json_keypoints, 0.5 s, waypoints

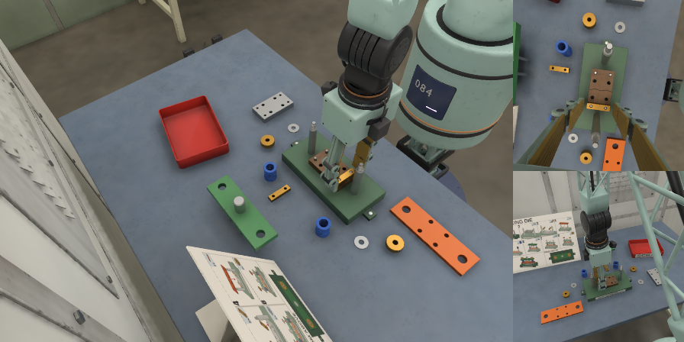R 500 61 74, 0 0 -100, -100 1 0, 73. Base. Camera 929 376 790, -31 -50 -81, -81 59 -6
{"arm": {"points": [500.2, 61.0, 194.4, 546.8, 60.7, 74.3, 453.4, 61.5, 74.5]}, "base": [0.0, 0.0, 0.000]}

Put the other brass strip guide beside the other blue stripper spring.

{"arm": {"points": [500.1, 61.2, 194.2, 533.8, 60.9, 74.2, 466.3, 61.4, 74.2]}, "base": [0.0, -0.2, -0.001]}
